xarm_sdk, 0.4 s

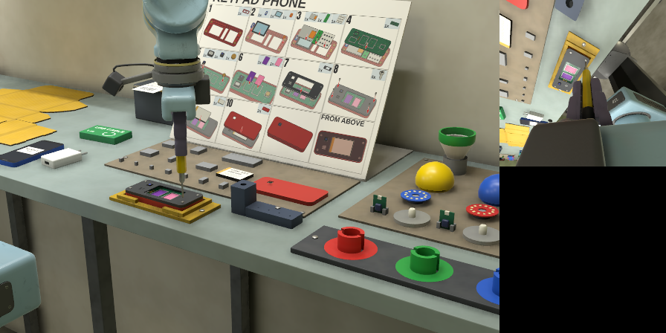R 404 -163 104, -1 0 -100, -75 -66 1, 12. Base. Camera -332 -830 421, 76 56 -34, 59 -81 -2
arm.set_servo_cartesian([403.9, -162.9, 103.9, 179.5, 0.6, -48.6])
arm.set_gripper_position(138)
base.move(0.0, 0.0, 0.0)

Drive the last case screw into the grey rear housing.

arm.set_servo_cartesian([398.5, -159.9, 104.0, 180.0, 0.5, 4.5])
arm.set_gripper_position(0)
